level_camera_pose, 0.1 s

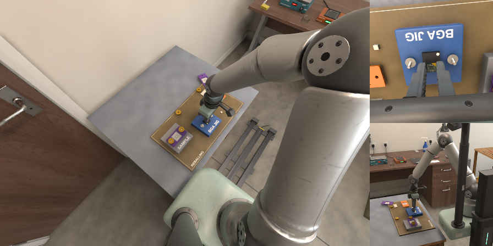R 106 645 351, 0 100 0, -62 0 -78, 15. Base. Camera 722, 0 90 44, 100 0 0
R527661338500600500438500422015 B500500500

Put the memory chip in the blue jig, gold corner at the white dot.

R527662338500600500437500422013
